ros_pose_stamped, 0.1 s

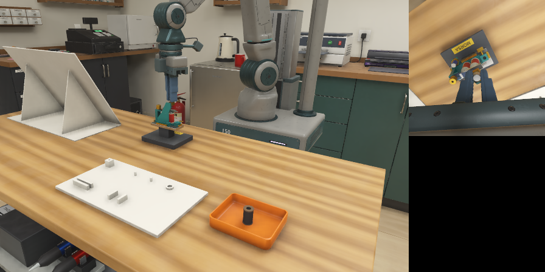R 412 -129 147, 0 0 -100, 39 92 0, 11. Base. Camera 1090 413 353, -79 -50 -36, -54 84 1
pose: {position: {x: 0.4121, y: -0.1286, z: 0.1468}, orientation: {x: -0.199, y: -0.980, z: 0.002, w: 0.000}}
gripper: {position: 0.0111}
base: {forward: 0.0000, left: 0.0000, turn_left: 0.000}

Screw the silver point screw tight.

pose: {position: {x: 0.4120, y: -0.1285, z: 0.1469}, orientation: {x: -0.448, y: -0.894, z: 0.000, w: -0.003}}
gripper: {position: 0.0000}
base: {forward: -0.0001, left: -0.0001, turn_left: 0.000}
